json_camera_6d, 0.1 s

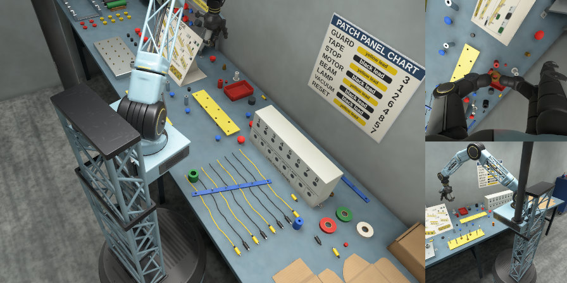R -1 -521 1704, -5 64 77, 47 -66 58, 14, tips 0 -21 158, 30 104 173, 0 16 160, -30 100 174. Base. Camera 1228, 6 -65 -76
{"arm": {"position": [-0.001, -0.521, 1.704], "rotation": [-0.880, -0.393, 0.266, 0.472, -0.661, 0.583], "gripper": 0.014, "thumb": [0.000, -0.021, 0.158], "index": [0.030, 0.104, 0.173], "middle": [0.000, 0.016, 0.160], "ring": [-0.030, 0.100, 0.174]}, "base": [0.000, 0.000, 0.000]}

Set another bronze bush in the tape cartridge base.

{"arm": {"position": [-0.046, -0.526, 1.659], "rotation": [-0.974, -0.203, 0.100, 0.219, -0.737, 0.639], "gripper": 0.000, "thumb": [0.000, -0.018, 0.157], "index": [0.030, 0.110, 0.168], "middle": [0.000, 0.011, 0.158], "ring": [-0.030, 0.100, 0.174]}, "base": [0.000, 0.000, 0.000]}
